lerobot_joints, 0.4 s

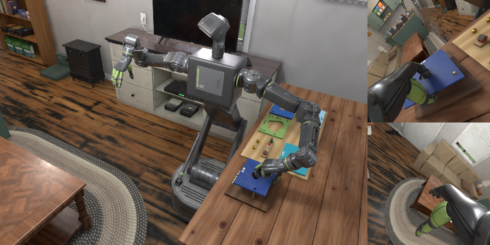R joints -33 72 77 130 89 -98 23, 300 -418 1089, 0 0 -100, 100 0 0, 96, tips 15 -12 123, 21 106 124, 4 106 125, -13 107 122, -28 104 102. L joints 66 75 -69 69 126 -90 -98, 414 458 913, 3 -7 -100, -2 100 -7, 48, tips 15 -18 124, 24 -81 125, 6 -81 125, -10 -43 56, -22 -42 51. Torso joints 398. Base. Camera 1361 565 1829, -71 -40 -58, -51 86 2
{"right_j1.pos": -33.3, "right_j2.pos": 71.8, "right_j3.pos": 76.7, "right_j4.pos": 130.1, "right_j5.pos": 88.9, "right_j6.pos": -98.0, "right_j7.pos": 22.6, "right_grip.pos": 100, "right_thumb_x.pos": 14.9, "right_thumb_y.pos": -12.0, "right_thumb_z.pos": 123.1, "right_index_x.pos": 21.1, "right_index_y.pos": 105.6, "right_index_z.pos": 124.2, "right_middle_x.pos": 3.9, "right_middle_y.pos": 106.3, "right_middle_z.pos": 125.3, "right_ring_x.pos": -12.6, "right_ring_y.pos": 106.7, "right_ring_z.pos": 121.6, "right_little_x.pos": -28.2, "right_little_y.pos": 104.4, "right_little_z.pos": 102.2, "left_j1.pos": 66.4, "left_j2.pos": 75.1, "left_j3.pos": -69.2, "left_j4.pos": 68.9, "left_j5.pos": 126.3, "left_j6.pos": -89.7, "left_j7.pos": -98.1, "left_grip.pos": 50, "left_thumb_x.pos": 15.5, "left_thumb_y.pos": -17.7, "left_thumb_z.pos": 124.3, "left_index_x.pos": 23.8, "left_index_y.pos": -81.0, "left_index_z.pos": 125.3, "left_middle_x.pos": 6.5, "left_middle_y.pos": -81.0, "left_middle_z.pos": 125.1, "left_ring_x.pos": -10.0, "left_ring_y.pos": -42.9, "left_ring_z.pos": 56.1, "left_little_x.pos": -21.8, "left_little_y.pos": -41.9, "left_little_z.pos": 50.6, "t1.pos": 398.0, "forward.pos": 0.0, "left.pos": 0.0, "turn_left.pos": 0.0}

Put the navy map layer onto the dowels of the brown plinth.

{"right_j1.pos": -33.3, "right_j2.pos": 71.8, "right_j3.pos": 76.6, "right_j4.pos": 130.1, "right_j5.pos": 88.9, "right_j6.pos": -98.0, "right_j7.pos": 22.6, "right_grip.pos": 100, "right_thumb_x.pos": 14.9, "right_thumb_y.pos": -12.0, "right_thumb_z.pos": 123.1, "right_index_x.pos": 21.1, "right_index_y.pos": 105.6, "right_index_z.pos": 124.2, "right_middle_x.pos": 3.9, "right_middle_y.pos": 106.3, "right_middle_z.pos": 125.3, "right_ring_x.pos": -12.6, "right_ring_y.pos": 106.7, "right_ring_z.pos": 121.6, "right_little_x.pos": -28.2, "right_little_y.pos": 104.3, "right_little_z.pos": 102.2, "left_j1.pos": 66.2, "left_j2.pos": 73.9, "left_j3.pos": -73.3, "left_j4.pos": 67.1, "left_j5.pos": 127.4, "left_j6.pos": -87.3, "left_j7.pos": -100.7, "left_grip.pos": 35, "left_thumb_x.pos": 16.4, "left_thumb_y.pos": -34.4, "left_thumb_z.pos": 121.4, "left_index_x.pos": 23.1, "left_index_y.pos": -72.5, "left_index_z.pos": 124.8, "left_middle_x.pos": 5.7, "left_middle_y.pos": -72.2, "left_middle_z.pos": 123.3, "left_ring_x.pos": -10.2, "left_ring_y.pos": -42.3, "left_ring_z.pos": 55.8, "left_little_x.pos": -21.3, "left_little_y.pos": -41.5, "left_little_z.pos": 51.4, "t1.pos": 398.2, "forward.pos": -0.1, "left.pos": 0.0, "turn_left.pos": 0.0}
